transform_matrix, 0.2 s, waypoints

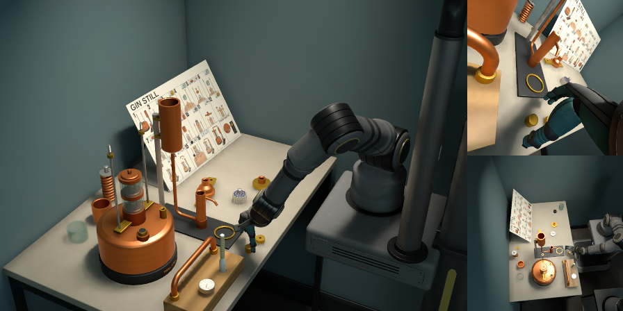R 358 119 782, 1 0 -100, 71 -70 0, 72, tips 13 -3 105, 18 82 105, 4 82 105. Base. Camera -203 1271 1841, 40 -75 -53, -89 -46 0
matrix: 0.705 0.710 0.006 0.358 0.710 -0.705 0.004 0.119 0.007 0.001 -1.000 0.782; gripper: 0.072; thumb: 0.013 -0.003 0.105; index: 0.018 0.082 0.105; middle: 0.004 0.082 0.105
base: 0.000 0.000 0.000

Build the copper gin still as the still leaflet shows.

matrix: 0.719 0.695 0.006 0.357 0.695 -0.719 0.004 0.119 0.007 0.002 -1.000 0.778
